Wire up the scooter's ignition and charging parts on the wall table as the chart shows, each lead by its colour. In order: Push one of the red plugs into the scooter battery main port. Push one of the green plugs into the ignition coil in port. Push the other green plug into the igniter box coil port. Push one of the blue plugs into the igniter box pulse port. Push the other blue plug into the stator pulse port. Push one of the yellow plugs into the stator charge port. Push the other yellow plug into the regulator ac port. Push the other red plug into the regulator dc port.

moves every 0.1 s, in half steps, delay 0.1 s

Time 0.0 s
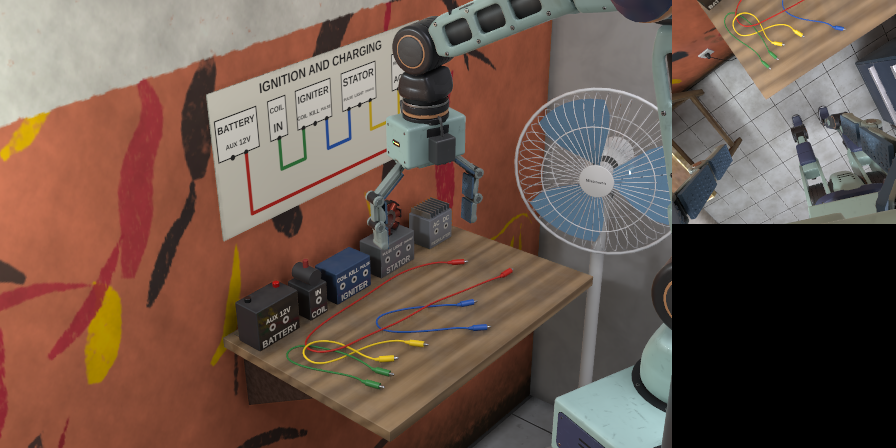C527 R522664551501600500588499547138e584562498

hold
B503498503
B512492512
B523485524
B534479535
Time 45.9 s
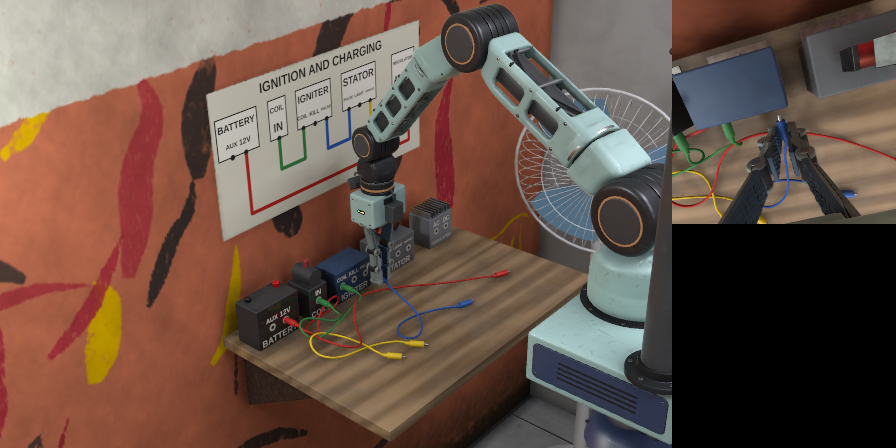C527 R506737648501600500569500572010e545607598

R484500515
R480500520
R473500525
R472500527
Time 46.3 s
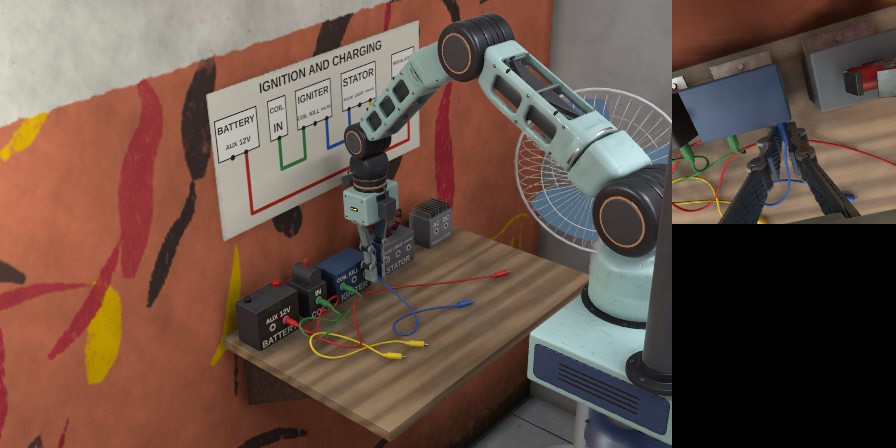C527 R505737650503600498569500572010e544611600

R476498525
hold
hold
R493498510
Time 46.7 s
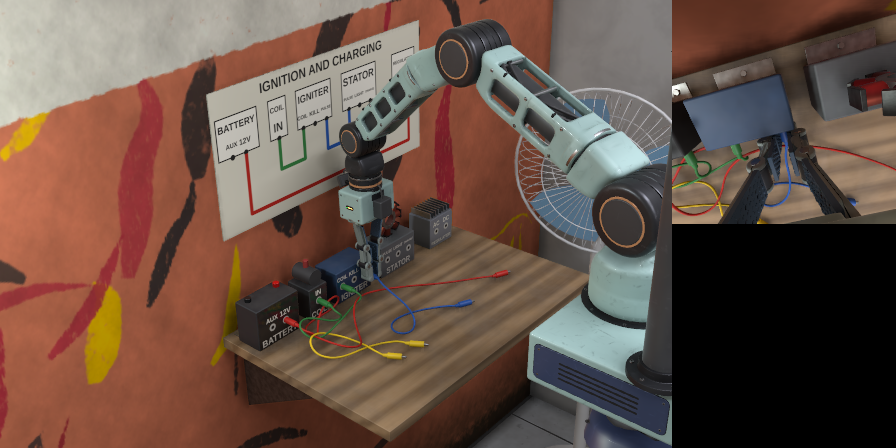C527 R503737652503600498569500572010e543613600

R499498504504500505516
R502498501
hold
R504496495
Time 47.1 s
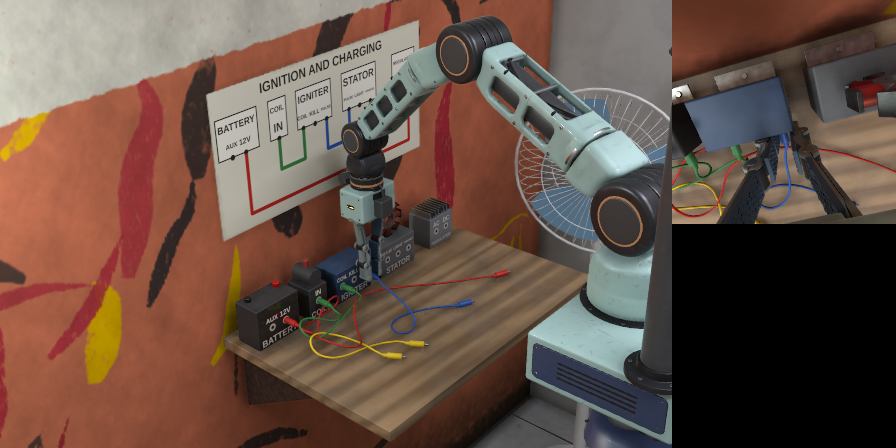C527 R503737652501600499569500572021e544611600

R504490495
R510476490
R516464485500502500500
R523460483500510500500
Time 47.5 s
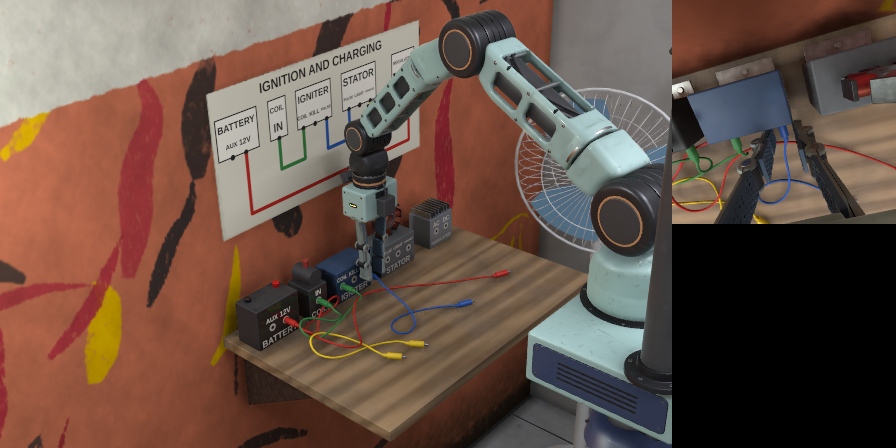C527 R504735651501600499569500572026e545607599

R530466480500520500500
R542478481500544500500
R555490481500568500500
R567498478500588500500
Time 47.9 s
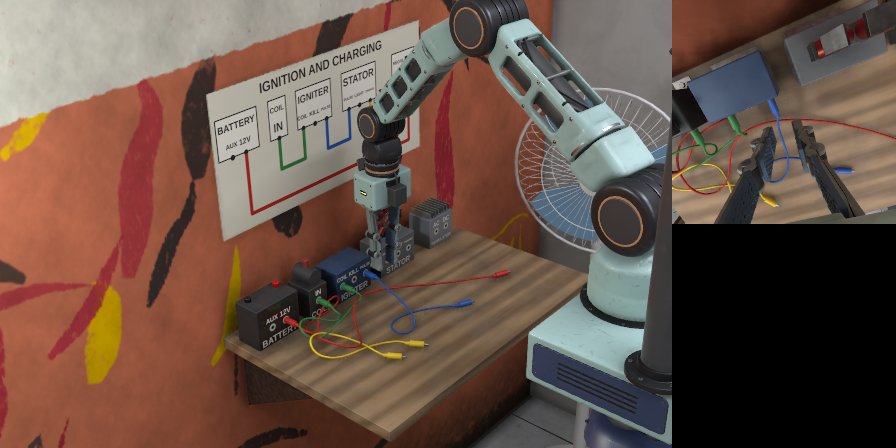C527 R511727647500600500581500558026e549598594

R578502474498602499500
R586504472498608499500
R586508472498608499500
R583514473498608499500
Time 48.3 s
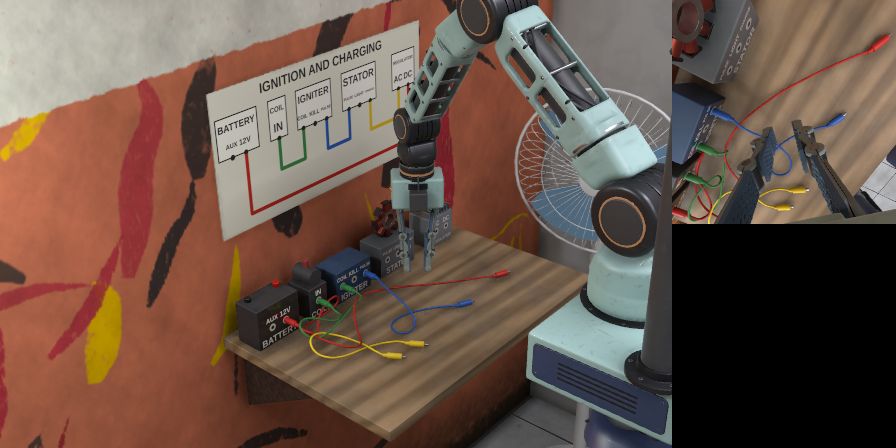C527 R527727641500600500599500488026e551591588

R578518476500602497500
R565518481500586497500
R548516486500568500500
R530510490500542500500
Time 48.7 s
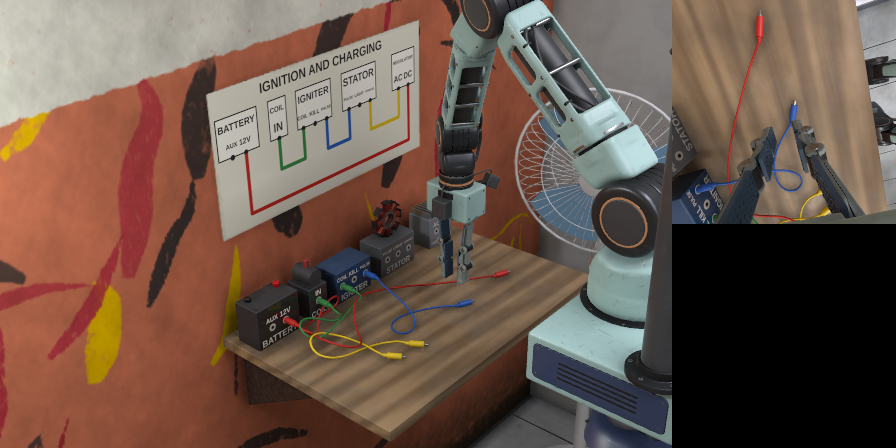C527 R544731636500600499564499423026e551589586

R514506495498518499500
R502502497498506499500
hold
hold
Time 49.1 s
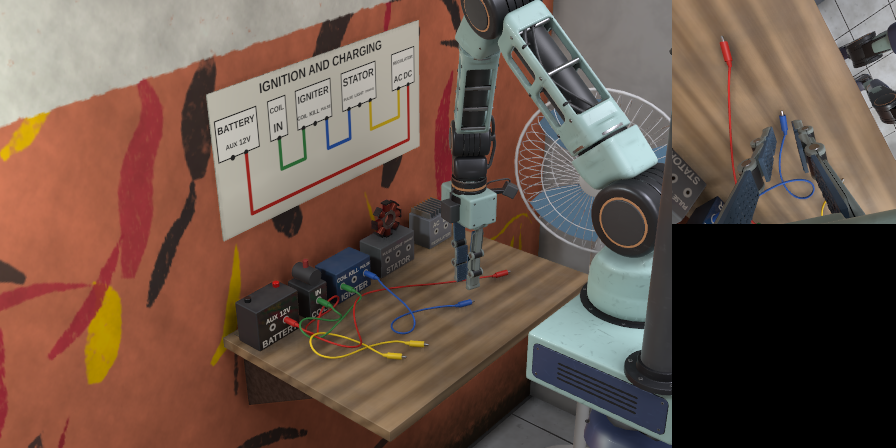C527 R548732634500600499547499412026e551589587

R499504502501502498500
R497510500501506498500
R493524500500512500500
R491538498500516500500
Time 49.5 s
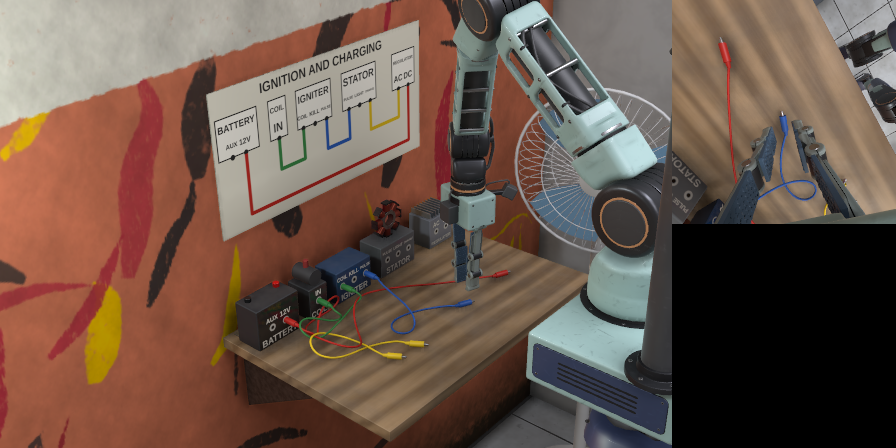C527 R548733634501600499545499411026e550590586

R492546497500514500500
R494544498502508501500
R498530499
R500516500500500500474
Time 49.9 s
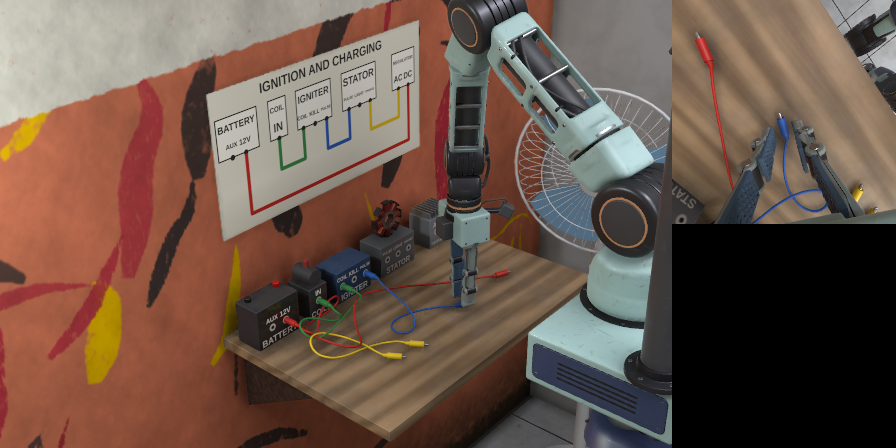C527 R546742634501600499536499407026e547596591

R500506500
R500502500
R500502500
hold
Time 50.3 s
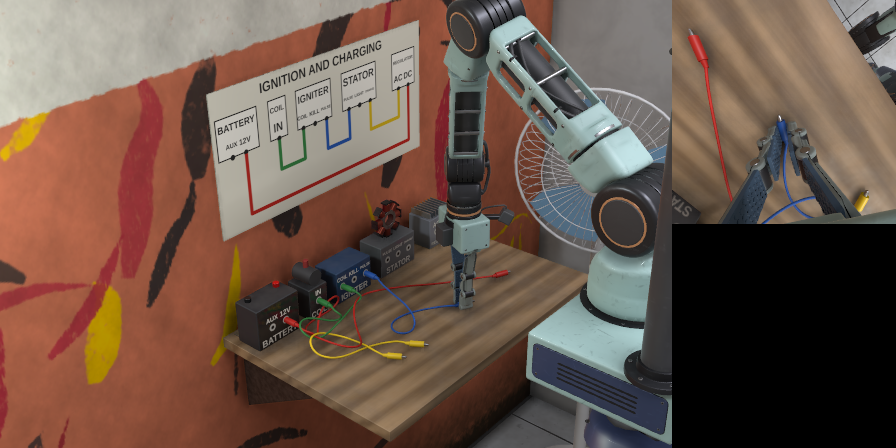C527 R546745634501600499536499407011e547597592

hold
R500496500
R500488500
R498468499
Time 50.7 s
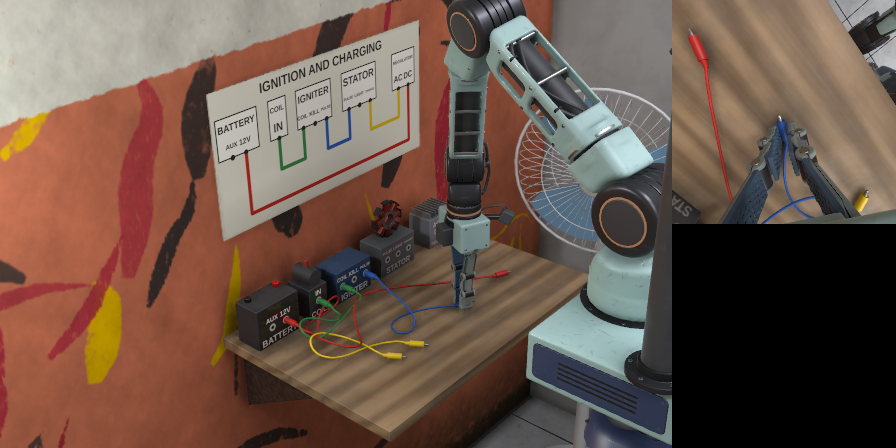C527 R546744634501600499536499407010e547597592

R497452500500494500500
R495448506500478500500
R489456512500458500500
R480472520500434500500
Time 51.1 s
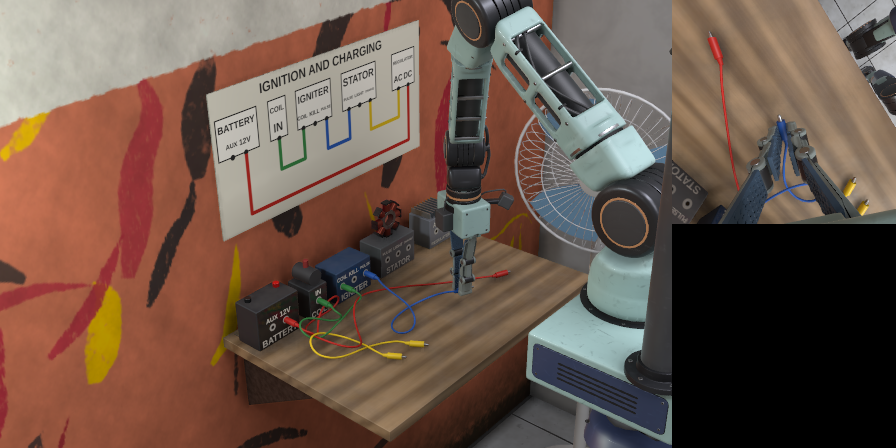C527 R545735634500600500543499410010e549591587

R473488525500414500500
R469496531500402500500
R466500532500398500500
R465504533500396500500
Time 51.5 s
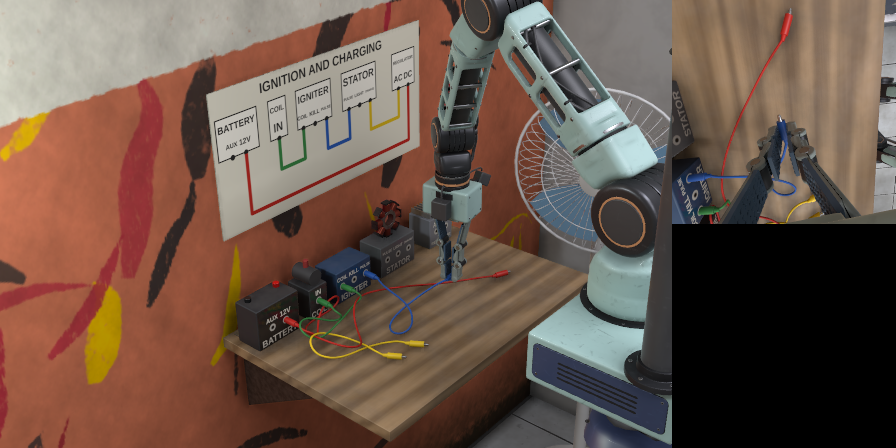C527 R540732640501600500587499451010e552591589

R466508532500396500500
R466514532502396501500
R470518530499402502500
R475518523500418500500
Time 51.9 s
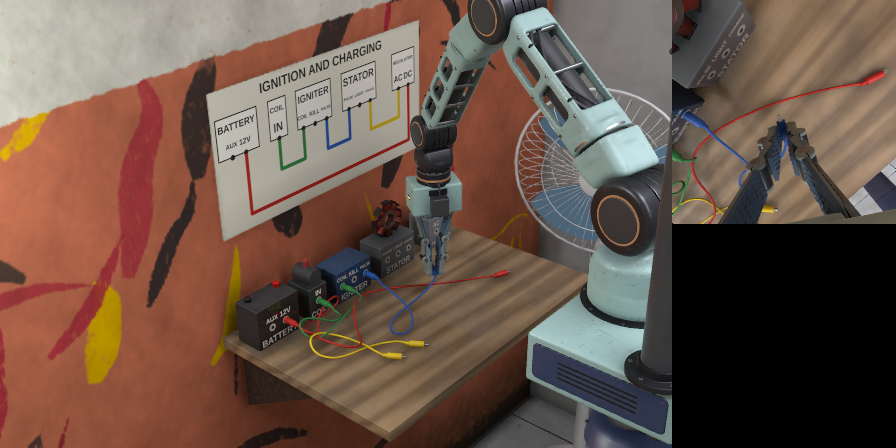C527 R532733647501600500596499528010e556595596

R481516518502436501500
R488510509502460501500
R496504505500480500500
R499502502
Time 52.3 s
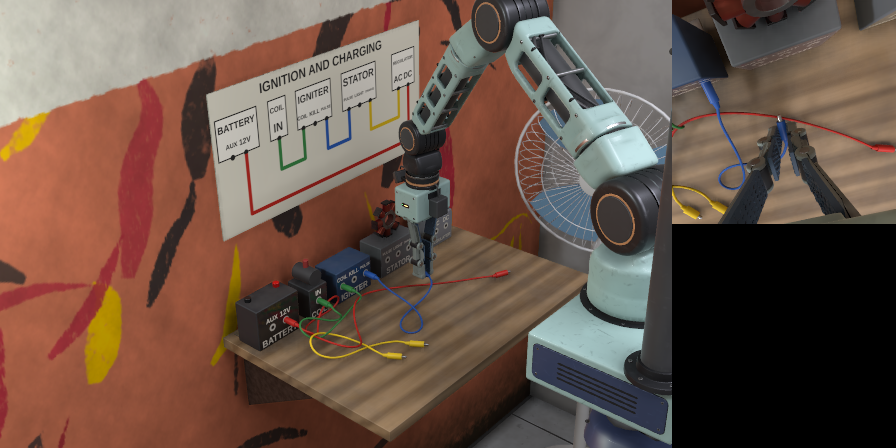C527 R528737651500600500571500570010e558600602

R500502500500498500500
hold
hold
hold
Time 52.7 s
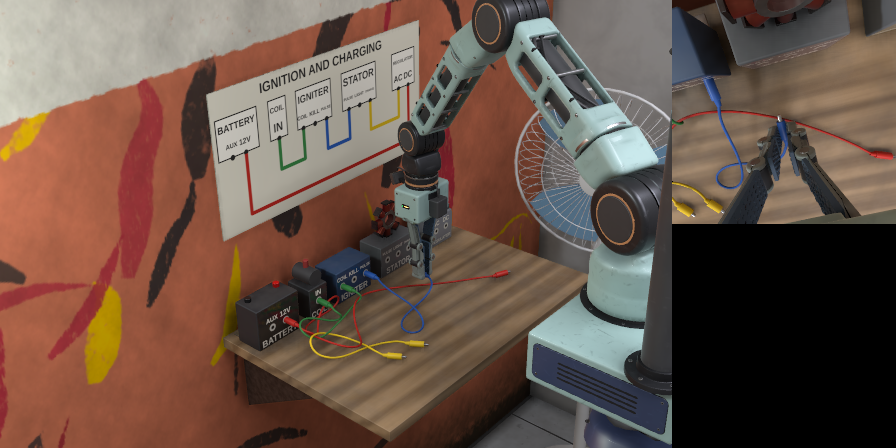C527 R528737651500600500569500572010e558601602

R498500503
R491500508
R478500519
R468500529
R463500535
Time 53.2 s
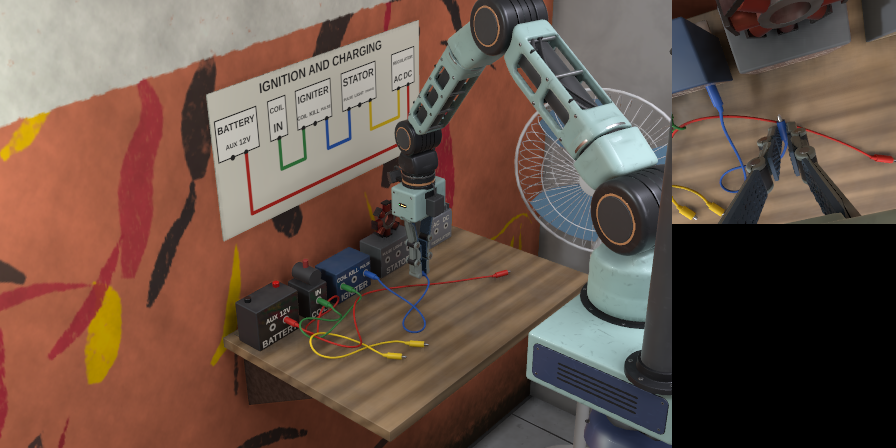C527 R526737653501600500569500572010e557602603

R462500537
R466500532
R472500527
R480500520
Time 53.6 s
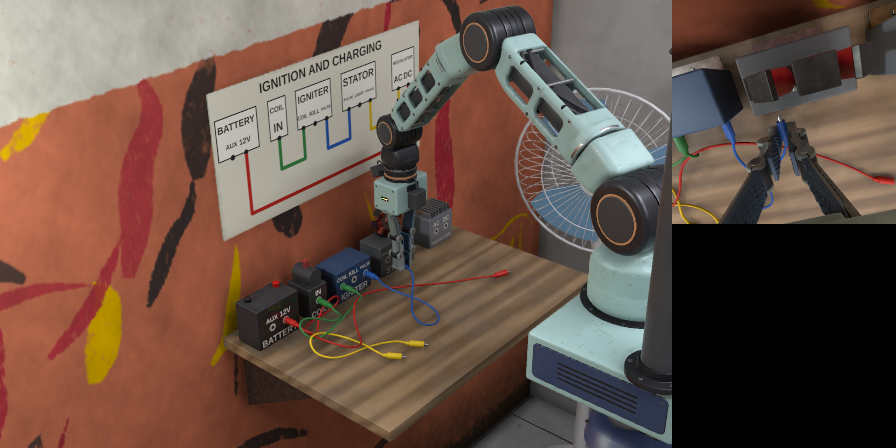C527 R518737661501600499569500572010e553609605

R482500517
R480500520
R473500525
R472500527
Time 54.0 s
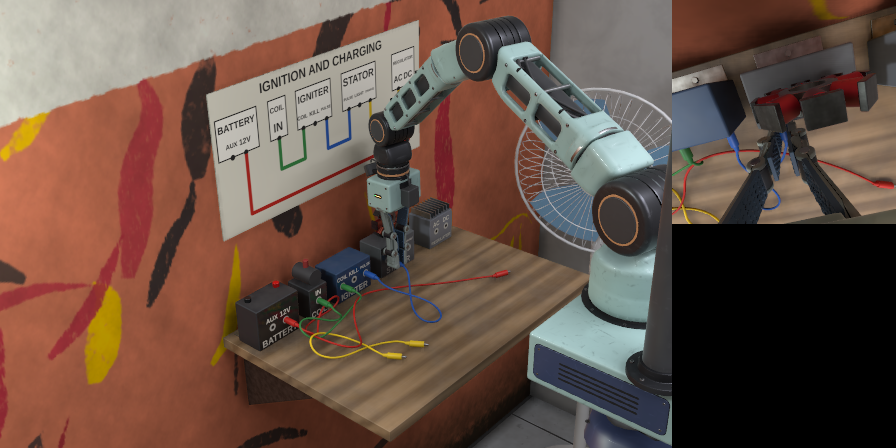C527 R516737663503600497569500572010e552613606

R475498526
R483498520
hold
hold
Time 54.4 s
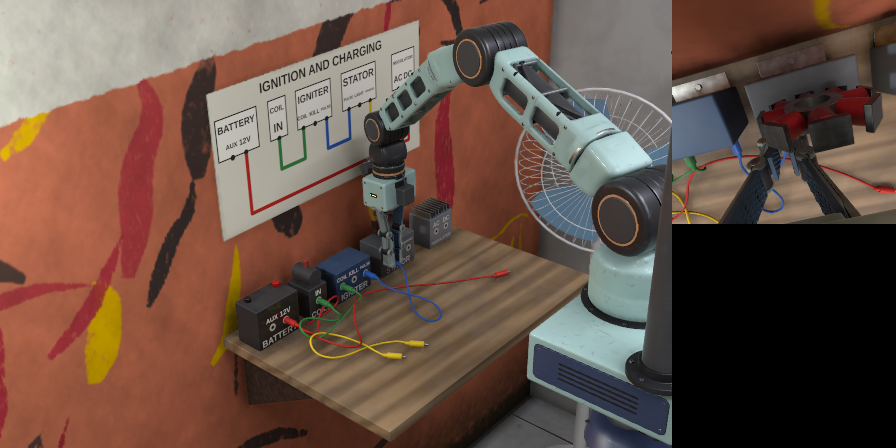C527 R514737664503600497569500572010e551615607

R493498510
R500498503505500504516
R502498501
R502496501
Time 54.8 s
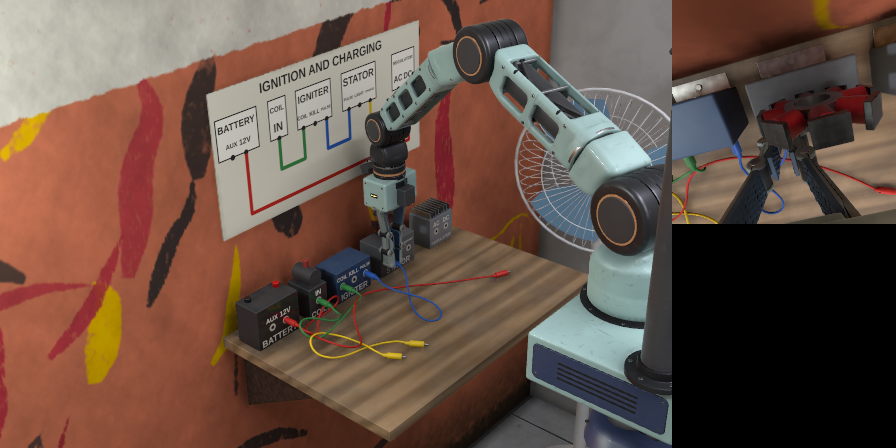C527 R514737664502600499569500572013e551614607

R502494497
R505490494
R510478490
R516464485502502501500
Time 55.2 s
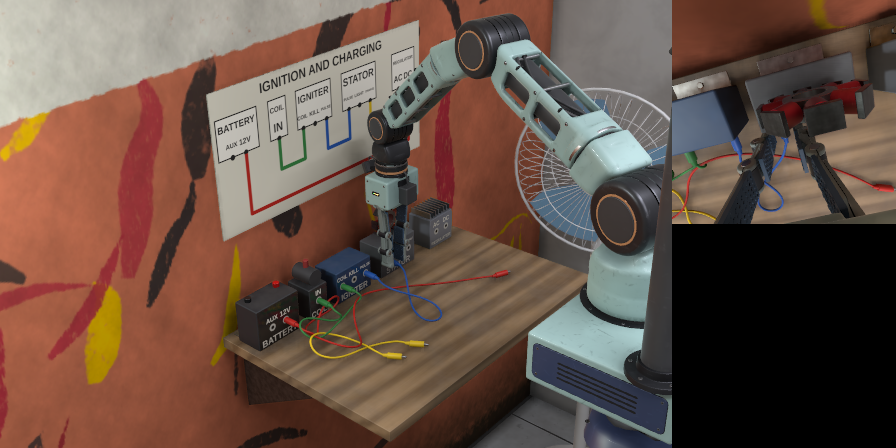C527 R515735664501600499569500572026e552612606

R517460478500508500500
R513466470500518500500
R502480454500540500500
R494490438499560502500
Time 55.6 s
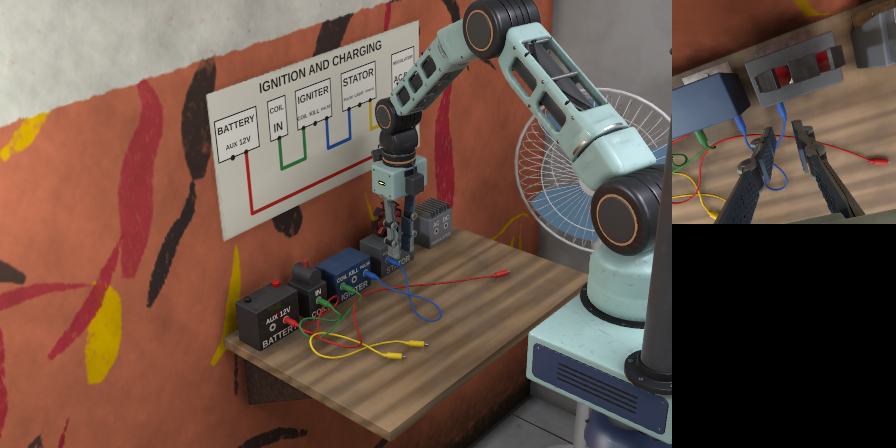C527 R518728658500600500577500564026e554603601

R488496423497578500500
R486500412498590499500
R485500404500596500500
R485500401500598500500
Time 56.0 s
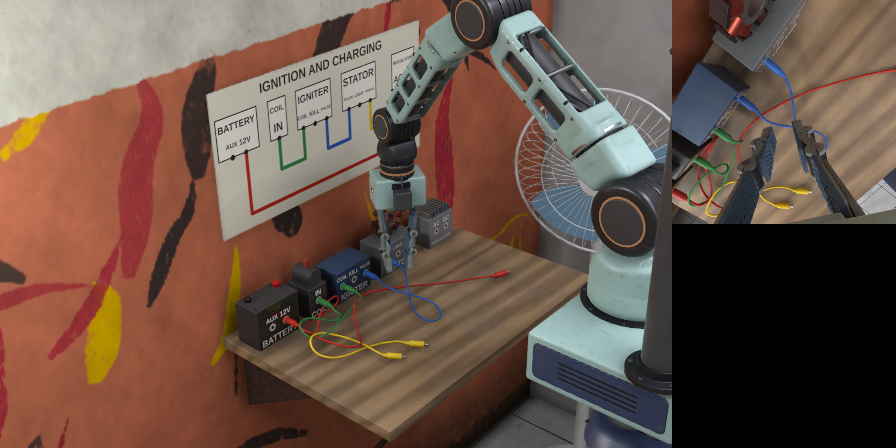C527 R515727640500600500600500508026e548594590

R485500401498598499500
R485502401498598499500
R485504401500598500500
R485508401500598500500
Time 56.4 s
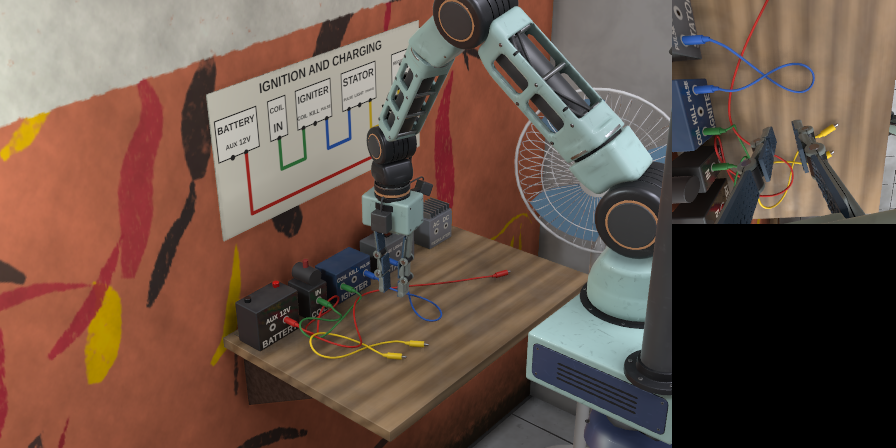C527 R512727618500600500579500438026e541588574

R484514405498594499500
R485520411498592499500
R488520426498578499500
R491516446497560500500
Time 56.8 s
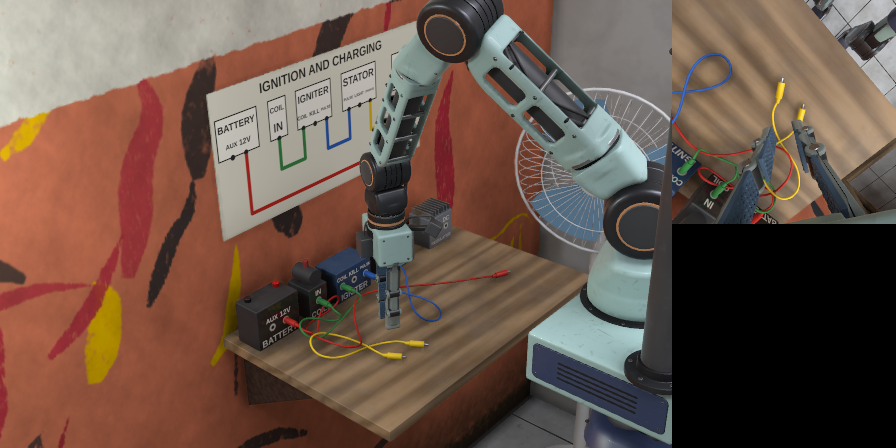C527 R509730598501600500520500402026e533587557

R496510469499536502500
R499504484500518500500
hold
hold
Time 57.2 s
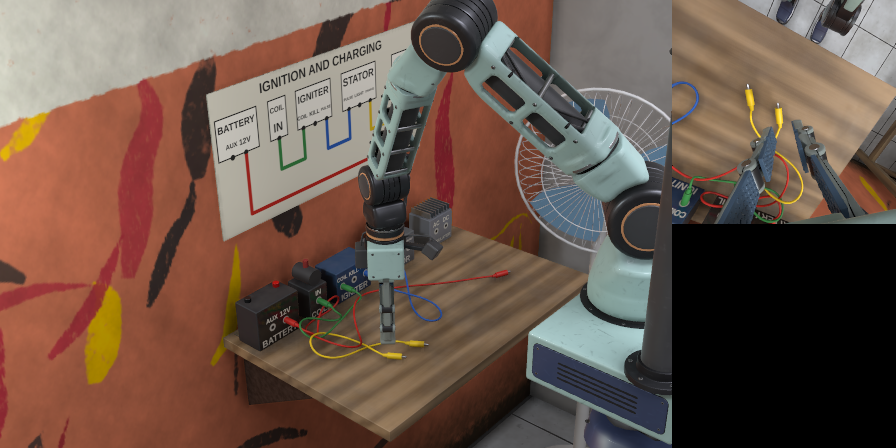C527 R508732592501600500496500400026e531588550

hold
R499500502500504500500
R500500503500508500500
R504504505500516500500
